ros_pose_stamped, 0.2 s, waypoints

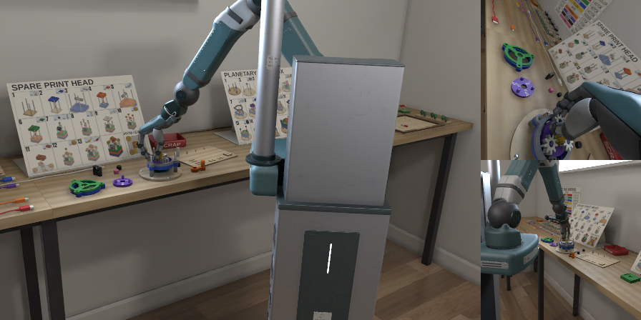R 223 511 68, 2 0 -100, 30 95 0, 15, tips 15 31 124, 23 59 124, 7 64 125. Base. Camera -1191 221 558, 94 1 -33, 2 -100 4
pose: {position: {x: 0.2226, y: 0.5112, z: 0.0678}, orientation: {x: 0.153, y: 0.988, z: 0.000, w: 0.010}}
gripper: {position: 0.0153}
thumb: {thumb_x: 0.0152, thumb_y: 0.0314, thumb_z: 0.1240}
index: {index_x: 0.0234, index_y: 0.0592, index_z: 0.1240}
middle: {middle_x: 0.0066, middle_y: 0.0642, middle_z: 0.1250}
base: {forward: 0.0000, left: 0.0000, turn_left: 0.000}

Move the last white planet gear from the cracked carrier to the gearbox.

pose: {position: {x: 0.2223, y: 0.5114, z: 0.0653}, orientation: {x: 0.162, y: 0.987, z: -0.001, w: 0.004}}
gripper: {position: 0.0003}
thumb: {thumb_x: 0.0148, thumb_y: 0.0364, thumb_z: 0.1228}
index: {index_x: 0.0233, index_y: 0.0586, index_z: 0.1238}
middle: {middle_x: 0.0065, middle_y: 0.0600, middle_z: 0.1234}
